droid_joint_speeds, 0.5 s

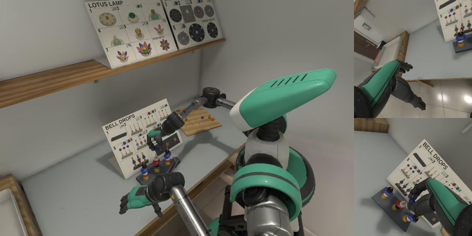R joints 98 31 -83 109 54 -96 88, 518 -37 182, 1 1 -100, 97 -23 1, 11, tips 15 34 124, 24 57 124, 6 62 125, -10 43 56, -22 42 51. L joints 51 98 -26 136 81 -71 45, 415 299 231, -1 0 -100, -100 0 1, 96, tips 15 12 123, 21 -106 124, 4 -106 125, -13 -107 122, -28 -104 102. Torso joints 222. Base. Camera 180 654 883, 26 -78 -56, -95 -31 0

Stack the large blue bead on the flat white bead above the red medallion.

[-0.03, -0.02, -0.03, 0.00, -0.04, 0.02, 0.02, 1.00, 0.000, 0.000, 0.000, 0.000, 0.000, 0.000, 0.000, 0.000, 0.000, 0.000, 0.000, 0.000, 0.000, 0.000, 0.000, 0.00, 0.00, 0.00, 0.00, 0.00, 0.00, 0.00, 0.00, 0.000, 0.000, 0.000, 0.000, 0.000, 0.000, 0.000, 0.000, 0.000, 0.000, 0.000, 0.000, 0.000, 0.000, 0.000, 0.000, 0.000, 0.000, 0.000]
